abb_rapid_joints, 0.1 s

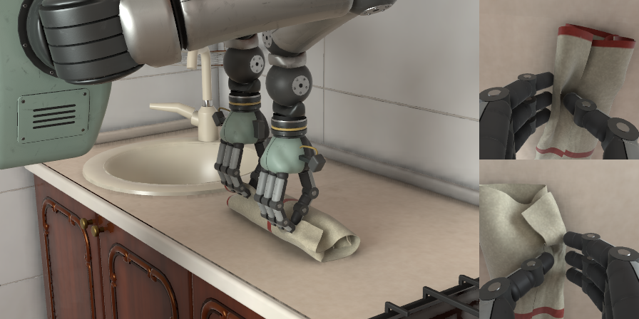R joints 102 21 -114 109 -69 5 -5, 463 -82 60, -1 -1 -100, -100 -1 1, 11, tips 0 -15 144, 23 14 146, 0 14 147, -23 14 147. L joints 105 22 -117 106 -66 8 -7, 488 90 72, -1 -1 -100, 100 1 -1, 10, tips 0 14 144, 23 -14 146, 0 -14 146, -23 -15 147. Torso joints 754. Base. Camera -284 -1121 519, 51 82 -27, 84 -54 -2
T_ROB_R: MoveAbsJ [101.5,21.3,-113.6,108.7,-69.0,4.7,-4.7], vmax, fine, tool0;
T_ROB_R: g_MoveTo 11.0;
T_ROB_R: Set_thumb [0.0,-14.6,144.3];
T_ROB_R: Set_index [23.0,13.7,146.4];
T_ROB_R: Set_middle [0.0,14.1,146.7];
T_ROB_R: Set_ring [-23.0,14.0,146.9];
T_ROB_L: MoveAbsJ [104.9,22.0,-116.5,105.9,-65.9,8.0,-7.0], vmax, fine, tool0;
T_ROB_L: g_MoveTo 9.9;
T_ROB_L: Set_thumb [0.0,13.8,144.3];
T_ROB_L: Set_index [23.0,-13.8,146.5];
T_ROB_L: Set_middle [0.0,-13.8,146.4];
T_ROB_L: Set_ring [-23.0,-14.6,146.9];
Set_torso [753.8];
Set_base [0.0,0.0,0.0];

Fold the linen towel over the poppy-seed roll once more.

T_ROB_R: MoveAbsJ [99.4,21.4,-114.5,110.2,-68.0,1.9,-3.5], vmax, fine, tool0;
T_ROB_R: g_MoveTo 12.7;
T_ROB_R: Set_thumb [0.0,-15.7,145.0];
T_ROB_R: Set_index [23.0,13.6,146.8];
T_ROB_R: Set_middle [0.0,14.1,146.6];
T_ROB_R: Set_ring [-23.0,14.3,146.6];
T_ROB_L: MoveAbsJ [102.5,22.1,-117.3,107.9,-64.8,5.0,-5.4], vmax, fine, tool0;
T_ROB_L: g_MoveTo 12.3;
T_ROB_L: Set_thumb [0.0,16.5,144.9];
T_ROB_L: Set_index [23.0,-13.5,146.2];
T_ROB_L: Set_middle [0.0,-14.0,146.4];
T_ROB_L: Set_ring [-23.0,-14.5,147.0];
Set_base [0.0,-0.1,0.0];
